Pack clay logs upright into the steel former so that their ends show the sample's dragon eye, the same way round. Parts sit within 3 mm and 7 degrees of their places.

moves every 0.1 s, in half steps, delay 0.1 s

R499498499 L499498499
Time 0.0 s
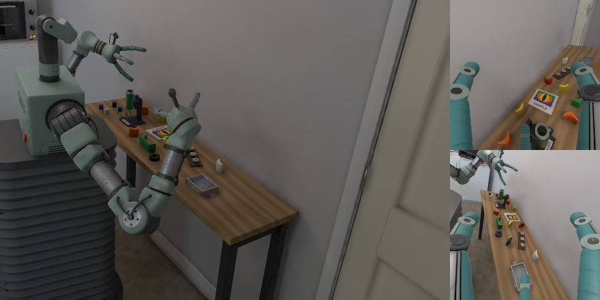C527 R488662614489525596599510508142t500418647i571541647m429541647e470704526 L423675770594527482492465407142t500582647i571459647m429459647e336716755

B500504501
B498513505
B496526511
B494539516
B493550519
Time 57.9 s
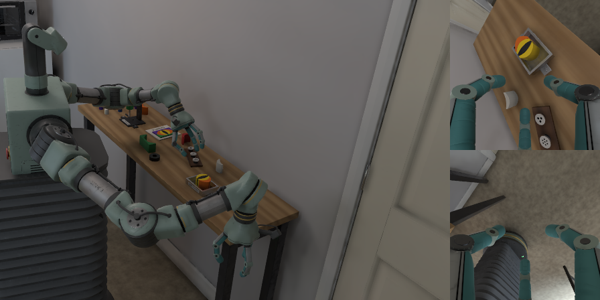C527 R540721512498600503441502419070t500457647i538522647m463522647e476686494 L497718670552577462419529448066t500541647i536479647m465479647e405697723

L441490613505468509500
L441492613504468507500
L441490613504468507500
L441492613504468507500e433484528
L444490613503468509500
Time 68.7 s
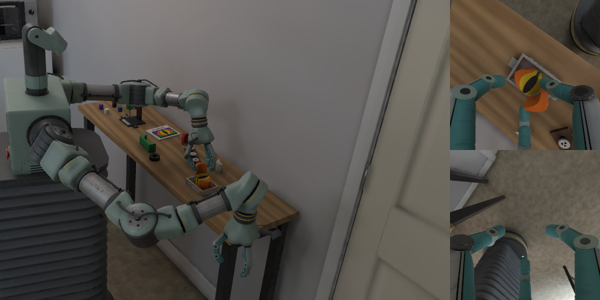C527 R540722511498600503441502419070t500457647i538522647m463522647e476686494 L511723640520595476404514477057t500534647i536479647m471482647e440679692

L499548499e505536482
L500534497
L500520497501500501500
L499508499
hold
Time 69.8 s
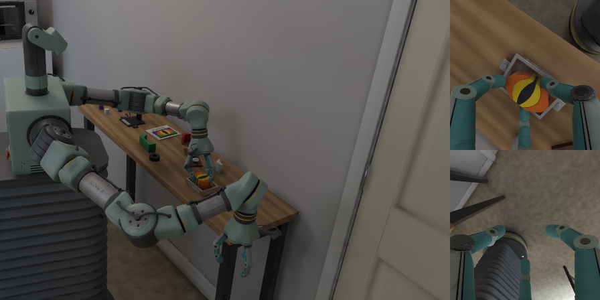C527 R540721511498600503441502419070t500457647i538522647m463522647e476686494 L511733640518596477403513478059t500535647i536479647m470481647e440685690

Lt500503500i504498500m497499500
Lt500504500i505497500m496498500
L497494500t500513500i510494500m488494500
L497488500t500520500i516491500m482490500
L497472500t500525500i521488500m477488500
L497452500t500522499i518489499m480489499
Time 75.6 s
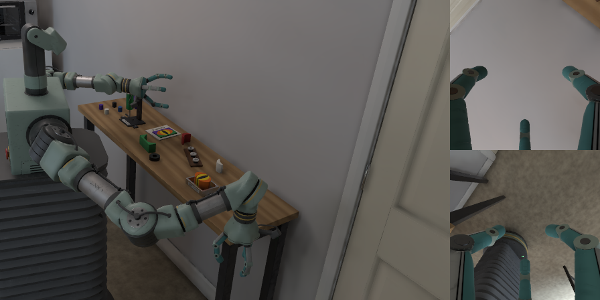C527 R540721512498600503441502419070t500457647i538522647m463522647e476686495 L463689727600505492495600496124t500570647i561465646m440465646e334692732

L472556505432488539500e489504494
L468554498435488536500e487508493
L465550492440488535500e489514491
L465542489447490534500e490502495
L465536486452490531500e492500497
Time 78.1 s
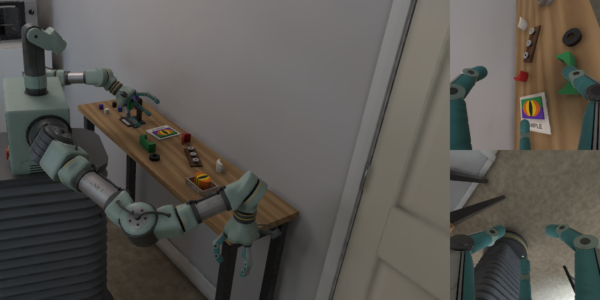C527 R540721512498600503441502419070t500457647i538522647m463522647e476686495 L446711721584552483458543420124t500570647i561465646m440465646e327691730

L493484510500498500500
L488470522500496500500
L479446542500492500500
L471430557500490500500
L467420573500488500500
L463424584500486500500
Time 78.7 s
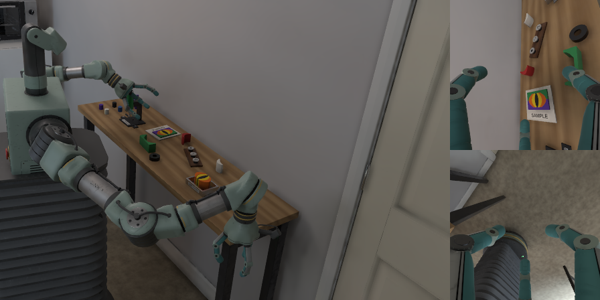C527 R540721512498600503441502419070t500457647i538522647m463522647e476686495 L443701730585552488462543418124t500570647i561465646m440465646e325688730

L460438595500484500500
L454454603500482500500
L453470610500482500500
L450478613500482500500
L451484615500480500500
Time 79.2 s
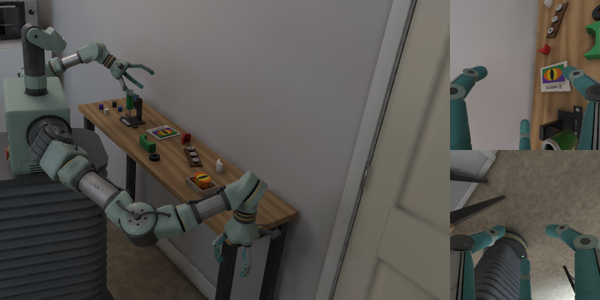C527 R540721512498600503441502419070t500457647i538522647m463522647e476686495 L433690754586552498473542414124t500570647i561465646m440465646e324688730

L451488615501480499500
L451492615501480499500
L451496615500480500500
L453510610500480500500
L457526603501482501500
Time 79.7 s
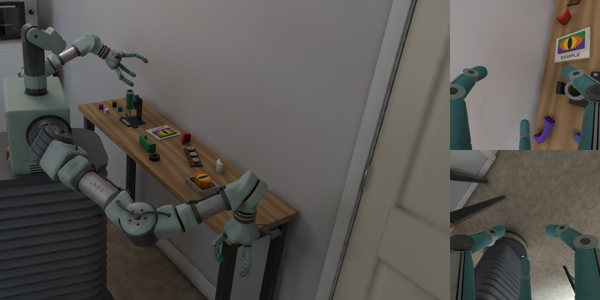C527 R540721512498600503441502419070t500457647i538522647m463522647e476686495 L423688779585551510485542411124t500570647i561465646m440465646e325686730

L460552592501482501500
L463572584501484501500
L465588577500486500500
L467592573501486499500
L470590567501488499500
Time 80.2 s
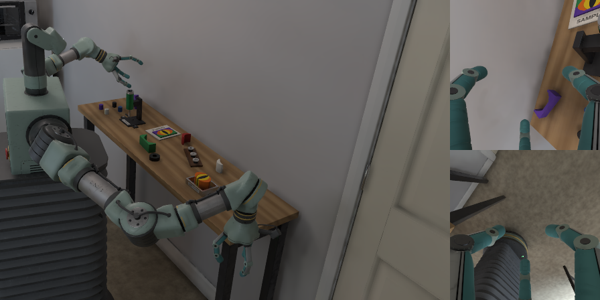C527 R540721512498600503441502419070t500457647i538522647m463522647e476686495 L414703803583552522497542409124t500570647i561465646m440465646e329686732

L474586557500488500500
L482564542
L488546522
L494520508501498501500
hold
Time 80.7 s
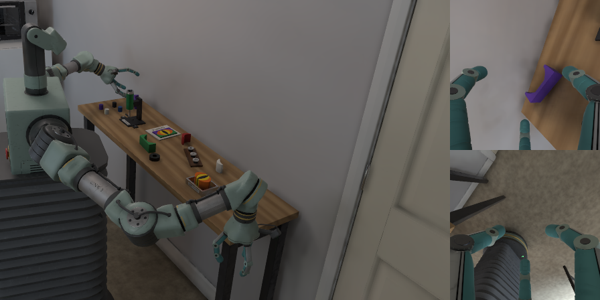C527 R540721512498600503441502419070t500457647i538522647m463522647e476686495 L409719814582551527503542409124t500570647i561465646m440465646e335692733

hold
hold
hold
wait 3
L499496496
hold
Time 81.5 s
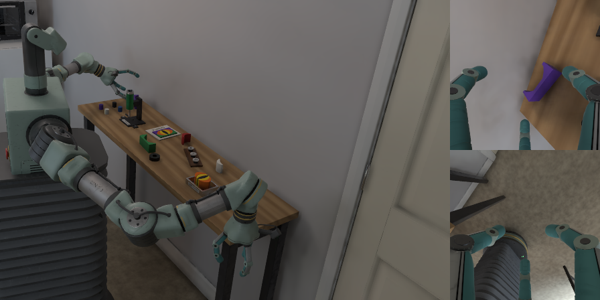C527 R540721512498600503441502419070t500457647i538522647m463522647e476686495 L409721815581552527503543410124t500570647i561465646m440465646e336692733

hold
hold
L507504502
L517512503
L532524508
L544530511501500499500
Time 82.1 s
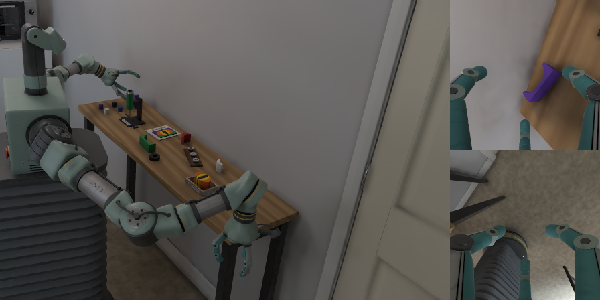C527 R540721512498600503441502419070t500457647i538522647m463522647e476686495 L411722815581552527503543410124t500570647i561465646m440465646e340694733

L545532513
L536526510
L524516505
L511508500
L503502497
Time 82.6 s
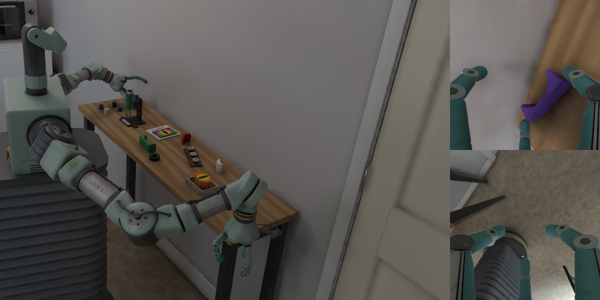C527 R540721512498600503441502419070t500457647i538522647m463522647e476686495 L420729818581551527503543410124t500570647i561465646m440465646e351697734

L500498497
hold
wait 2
Lt500490500m508505500
hold
hold
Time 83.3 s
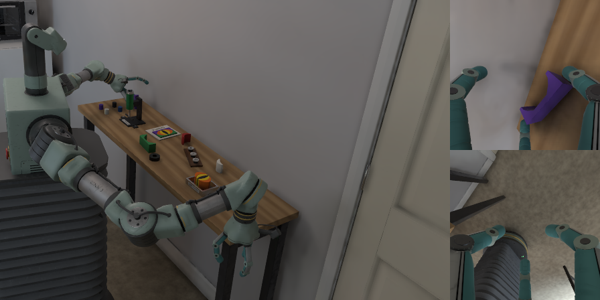C527 R540721512498600503441502419070t500457647i538522647m463522647e476686495 L421729818581551528503543410118t500565647i561465646m444467646e351697734

hold
Lt500492499m504502501
Lt500490498m505504501
Lt500489498m507505501
Lt500488498m509509501
Lt500489499m511512501
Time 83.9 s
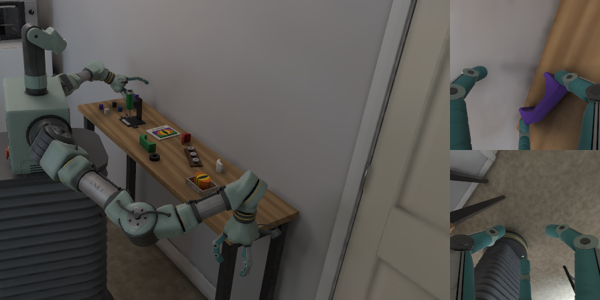C527 R540721512498600503441502419070t500457647i538522647m463522647e476686495 L421729818581551528503543410111t500557645i561465646m446467646e351697734

Lt500490500m513516500
hold
hold
hold
L497482497
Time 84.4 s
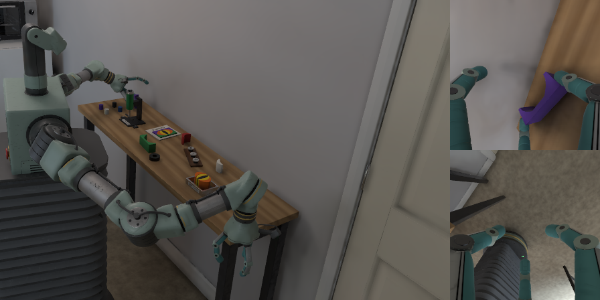C527 R540721512498600503441502419070t500457647i538522647m463522647e476686495 L421729818581551528503543410110t500557645i561465646m447468646e351697734

L497464497
L497442497
L497430497
L497432497
L497446497
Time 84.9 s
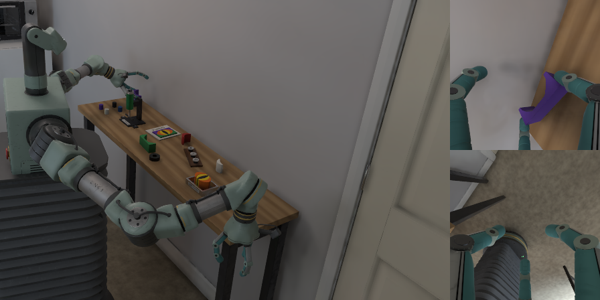C527 R540721512498600503441502419070t500457647i538522647m463522647e476686495 L421721818581551528503543410110t500557645i561465646m447468646e349694735

L500468497
hold
hold
hold
B500498502
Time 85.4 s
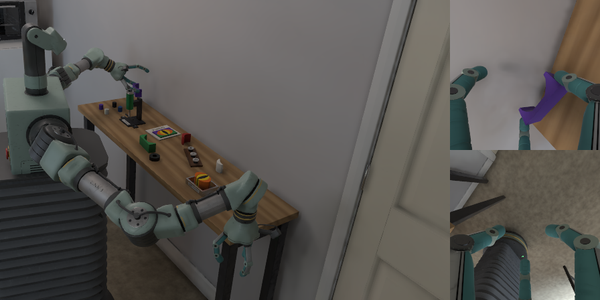C527 R540721512498600503441502419070t500457647i538522647m463522647e476686495 L421714818581551528503543410110t500557645i561465646m447468646e348691736

B500490508
B500479517
B501468526
B501459534
B502450542
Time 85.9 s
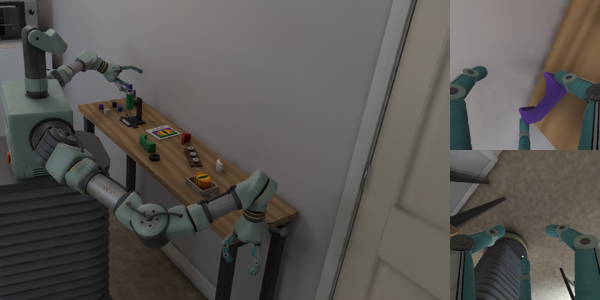C527 R548721513498600503446502416070t500457647i538522647m463522647e484686493 L412715812580551532509543410110t500557645i561465646m447468646e345691728

B503443548
B503438553
B503434556
B503432558
B504431558
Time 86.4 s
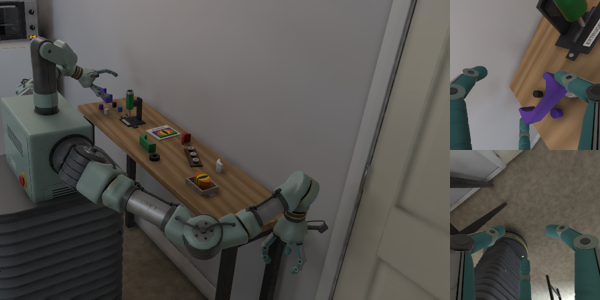C527 R576721519498600503463502407070t500457647i538522647m463522647e515686487 L386715787572551547525543413110t500557645i561465646m447468646e336691694

B504433556
B503436553
B503442549
B502449544
B502457537
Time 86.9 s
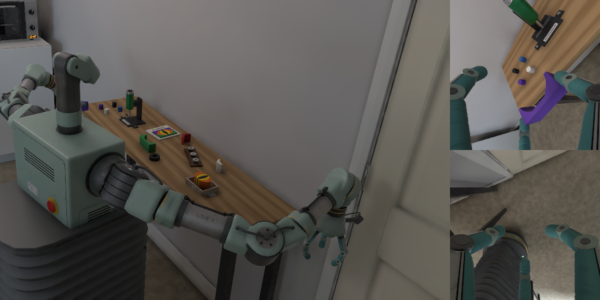C527 R606722532497600502483502401070t500457647i538522647m463522647e556686489 L364714754560551561543543421110t500557645i561465646m447468646e335691648

B501466528
B501476520
B500488511
hold
hold
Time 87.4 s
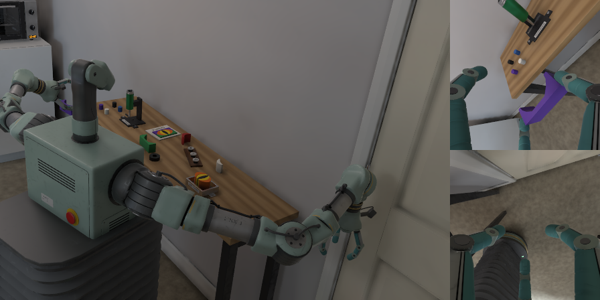C527 R615722537497600502490502401070t500457647i538522647m463522647e567686491 L358714743556551565548544424110t500557645i561465646m447468646e336691636

hold
hold
hold
hold
hold
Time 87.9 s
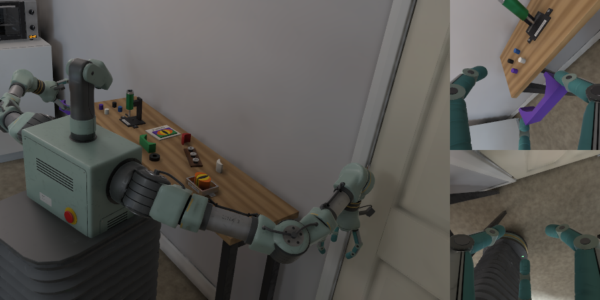C527 R614721538497600502490502401070t500457647i538522647m463522647e567686491 L358714743557551565548543424110t500557645i561465646m447468646e336691636

hold
hold
L513496488
L532494476
L556492458500502500500
